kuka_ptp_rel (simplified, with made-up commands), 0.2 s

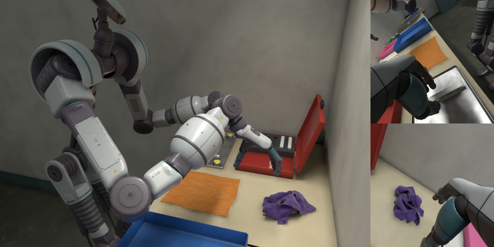R joints 65 25 -51 113 23 -98 55, 695 -16 212, 0 0 -100, 100 0 0, 119, tips 21 -14 152, 30 130 154, 6 130 155. L joints 9 28 20 118 74 -108 -73, 410 365 62, 0 -4 -100, -7 100 -4, 32, tips 21 -32 153, 30 -84 154, 5 -85 154. Torso joints 511. Base. Camera 785 -1063 802, -30 87 -38, 94 33 0

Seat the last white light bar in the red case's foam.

R: PTP_REL {A1 0.06, A2 0.01, A3 0.04, A4 0.04, A5 0.03, A6 -0.03, A7 -0.01}
L: PTP_REL {A1 -0.80, A2 1.40, A3 -1.18, A4 -0.34, A5 0.97, A6 1.59, A7 -0.81}
L: GRIP(32.3)
